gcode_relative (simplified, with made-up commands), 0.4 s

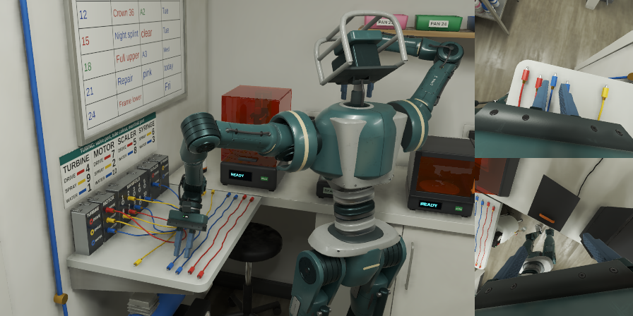R 334 -250 428, 0 0 -100, 0 -100 0, 110. L 96 537 55, -37 34 -86, 67 74 0, 22. Base. Camera -1064 913 773, 85 -41 -33, -42 -91 2

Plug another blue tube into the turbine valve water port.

T2 G91 G1 X-7.2 Y7.4 Z-20.2 A-0.5 B0.0 C0.1 S21.7
